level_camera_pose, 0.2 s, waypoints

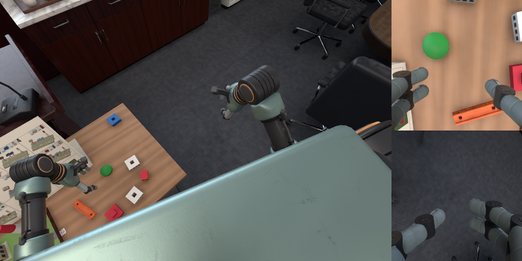R 105 526 382, -17 89 42, 17 -39 90, 27, tips 0 -23 145, 12 22 146, -12 22 146. L -425 718 157, 11 99 10, 63 1 -78, 67, tips 0 43 145, 12 -42 146, -12 -42 146. Base. Camera 830, 0 89 46, 100 0 0
R526631345483589542517461590027t500500500i500500500m500500500 L394679289511599510563501422067t500500500i500500500m500500500 B500500500

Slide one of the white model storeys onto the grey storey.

R526631346483589542517461590027 L406685299517597515562501421068
